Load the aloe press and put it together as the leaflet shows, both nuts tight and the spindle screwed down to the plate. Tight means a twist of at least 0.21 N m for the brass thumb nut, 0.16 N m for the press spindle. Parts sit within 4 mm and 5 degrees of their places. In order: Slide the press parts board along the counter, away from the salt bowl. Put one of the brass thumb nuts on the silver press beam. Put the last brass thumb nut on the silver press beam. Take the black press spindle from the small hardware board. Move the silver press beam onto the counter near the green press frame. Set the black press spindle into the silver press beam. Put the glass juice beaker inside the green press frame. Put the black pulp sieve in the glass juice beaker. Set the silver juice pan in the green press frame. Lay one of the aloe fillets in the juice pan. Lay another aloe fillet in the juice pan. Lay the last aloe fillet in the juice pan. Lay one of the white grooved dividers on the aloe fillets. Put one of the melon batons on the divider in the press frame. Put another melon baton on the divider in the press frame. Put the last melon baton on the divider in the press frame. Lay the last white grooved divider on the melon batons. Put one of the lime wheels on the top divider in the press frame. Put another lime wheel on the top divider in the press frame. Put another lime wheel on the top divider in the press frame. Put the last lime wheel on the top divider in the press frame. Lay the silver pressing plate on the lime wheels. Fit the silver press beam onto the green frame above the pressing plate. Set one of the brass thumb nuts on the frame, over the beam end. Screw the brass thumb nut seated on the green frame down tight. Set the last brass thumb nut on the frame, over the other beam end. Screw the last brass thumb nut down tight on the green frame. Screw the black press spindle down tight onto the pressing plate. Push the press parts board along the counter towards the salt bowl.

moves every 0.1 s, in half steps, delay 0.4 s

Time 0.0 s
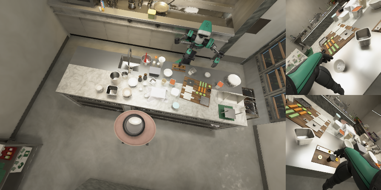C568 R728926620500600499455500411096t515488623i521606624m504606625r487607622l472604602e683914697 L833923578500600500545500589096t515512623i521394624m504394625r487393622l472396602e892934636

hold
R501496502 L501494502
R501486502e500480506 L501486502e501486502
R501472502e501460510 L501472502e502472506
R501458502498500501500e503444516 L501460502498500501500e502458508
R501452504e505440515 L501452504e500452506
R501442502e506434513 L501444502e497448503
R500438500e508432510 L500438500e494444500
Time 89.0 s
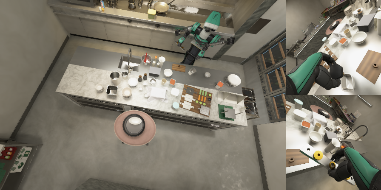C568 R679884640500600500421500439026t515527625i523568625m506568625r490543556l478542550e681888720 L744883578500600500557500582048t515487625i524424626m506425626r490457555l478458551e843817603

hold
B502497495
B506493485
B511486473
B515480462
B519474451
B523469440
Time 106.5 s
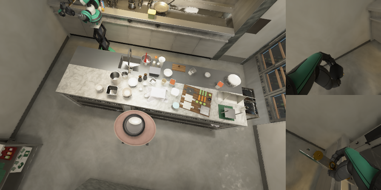C568 R177884881500600501406500534026t515527625i523568625m506568625r490543556l478542550e245888922 L160883792500600500600500496048t515487625i524424625m506425626r490457555l478458551e234817723

B507500502
B511500504
B515501505
B520501507
B525501508
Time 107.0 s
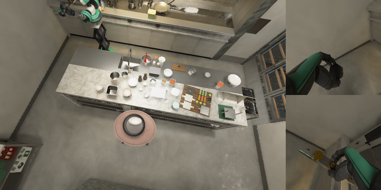C568 R177884881500600501406500534026t515527625i523568625m506568625r490543556l478542550e245888922 L160883792500600500600500496048t514487625i524424625m506425625r490457555l478458551e234817723

B528500509
B532501510
B535501512
Lt503477496 B538502513
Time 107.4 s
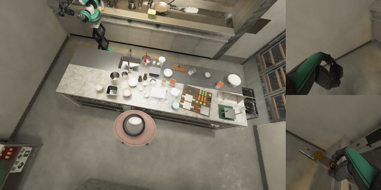C568 R172884881500600501406500533026t515527625i523568625m506568625r490543556l478542550e237888923 L156883792500600500600500497048t514487625i524424625m506425625r490457555l478458551e229817723

B540501513
B543502514
B544501515
B545502515
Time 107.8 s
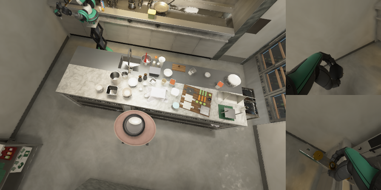C568 R156884879500600501405500530026t515527625i523568625m506568625r490543556l478542550e222888923 L143883790500600500600500500048t514487625i524424625m506425625r490457555l478458551e220817724

B545501515
B546502515
B545501515
B544502514
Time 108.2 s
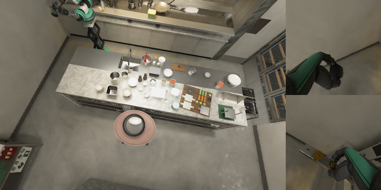C568 R140884877500600501404500527026t515527625i523568625m506568625r490543556l478542550e201888923 L129883787500600500600500504048t515487625i524424625m506425625r490457555l478458551e207817724

B542501514
B541502513
B538501513
B535501512
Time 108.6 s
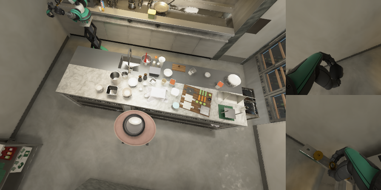C568 R116884873500600501403500522026t515527625i523568625m506568625r490543556l478542550e179888922 L110883783500600500600500508048t515487625i524424625m506425625r490457555l478458551e192817723

B532501511
Lt501477496m500511497 B529501509
B525501508
B520500507
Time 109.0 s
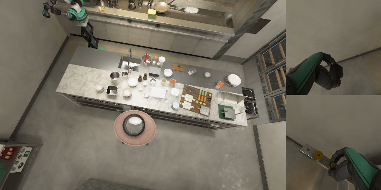C568 R098884869500600501402500519026t515527625i523568625m506568625r490543556l478542550e159888921 L095883779500600500599500512048t515487625i524424625m506425625r490457555l478458551e180817722

B516501505
B511500504
Rt503534486i498482494 B507500502
B503500502
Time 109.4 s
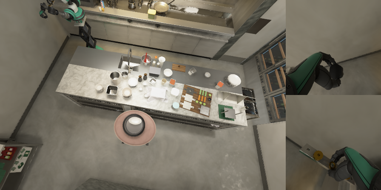C568 R084884866500600501401500516026t515527625i523568625m506568625r490543556l478542550e144888919 L084884776500600500599500515048t515487625i524424625m506425625r490457555l478458551e171817722

B504500504
B508499509
B513498515
B518498521
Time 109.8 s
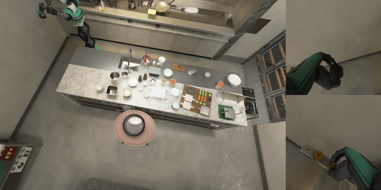C568 R079884864500600501401500515026t515527625i523568625m506568625r490543556l478542550e138888919 L080884774500600500599500516048t515487625i524424625m506425625r490457555l478458551e167817721

B522497527
B527497532
B531497536
B535497540
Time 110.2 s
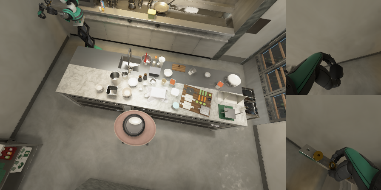C568 R078883863500600501401500513026t514527625i524568625m506568625r490543556l478542550e133888917 L080883773500600500598500518048t515487625i524424625m506425625r490457555l478458551e166817721

B537496544
B540496548
B542496550
B544496552
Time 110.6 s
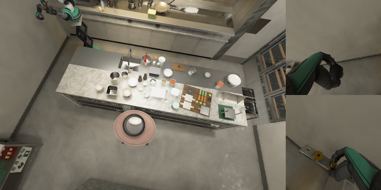C568 R062884853500600501400500504026t514527625i524568625m506568625r490543556l478542550e114888912 L072883763500600500596500527048t515487625i524424625m506425625r490457555l478458551e164817719

B544495553
B545495553
B545496552
B544496551
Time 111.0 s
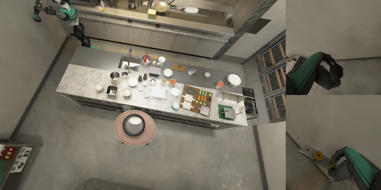C568 R043884836500600501400500491026t514527625i524568625m506568625r490543556l478542550e087888902 L065883749500600500592500539048t515487625i524424625m506425625r490457555l478458551e162817717

B542496550
B540496548
Lt500477496i498512497 B538496544
B534496540
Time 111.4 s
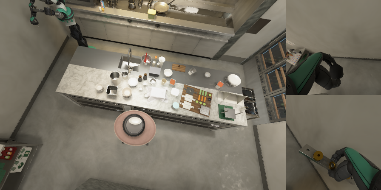C568 R026884817500600501402500478026t514527625i524568625m506568625r490543556l478542550e058888886 L059883733500600500586500550048t515487625i524424625m506425625r490457555l478458551e159817714

B530497536
B527497532
B523497527
Rt505534486 B518498521
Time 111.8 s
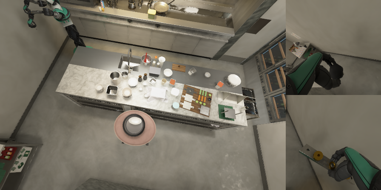C568 R010884792500600501407500464026t514527625i524568625m506568625r490543556l478542550e034888868 L055884714500600500578500563048t515487625i524424625m506425625r490457555l478458551e157817711

B512499515
B508499509
Lt503477496
B503500504
